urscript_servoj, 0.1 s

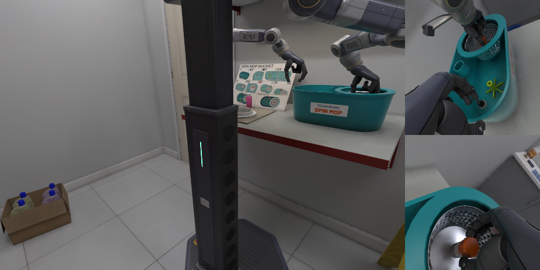R joints 54 70 -99 92 38 -95 111, 491 -334 990, -4 4 -100, 35 -94 -5, 33, tips 16 19 125, 24 67 125, 7 67 125, -10 43 56, -22 42 51. L joints 24 82 -98 98 69 -48 19, 444 -53 1063, 0 0 -100, -48 88 0, 35, tips 15 -22 124, 24 -72 125, 6 -72 125, -10 -40 66, -21 -39 60. Torso joints 720. Base. Camera -644 -505 1203, 65 68 -35, 71 -71 -6
servoj([0.9426, 1.2178, -1.7344, 1.6038, 0.6611, -1.6634, 1.9372]) # right
rq_move(168) # right
set_thumb([0.016, 0.019, 0.125]) # right
set_index([0.024, 0.067, 0.125]) # right
set_middle([0.007, 0.067, 0.125]) # right
set_ring([-0.010, 0.043, 0.056]) # right
set_little([-0.022, 0.042, 0.051]) # right
servoj([0.4179, 1.4334, -1.7039, 1.7184, 1.2126, -0.8419, 0.3379]) # left
rq_move(161) # left
set_thumb([0.015, -0.022, 0.124]) # left
set_index([0.024, -0.072, 0.125]) # left
set_middle([0.006, -0.072, 0.125]) # left
set_ring([-0.010, -0.040, 0.066]) # left
set_little([-0.021, -0.039, 0.060]) # left
set_torso([0.720])
set_base([0.000, 0.000, 0.0000])

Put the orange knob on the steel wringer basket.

servoj([1.0513, 1.2608, -1.8076, 1.6982, 0.6406, -1.4638, 1.7339]) # right
rq_move(142) # right
set_thumb([0.016, 0.017, 0.125]) # right
set_index([0.024, 0.074, 0.125]) # right
set_middle([0.007, 0.075, 0.125]) # right
set_ring([-0.010, 0.043, 0.059]) # right
set_little([-0.022, 0.041, 0.053]) # right
servoj([0.4175, 1.4346, -1.7031, 1.7205, 1.2115, -0.8435, 0.3408]) # left
rq_move(160) # left
set_index([0.024, -0.073, 0.125]) # left
set_middle([0.006, -0.071, 0.125]) # left
set_base([0.000, 0.000, -0.0003])
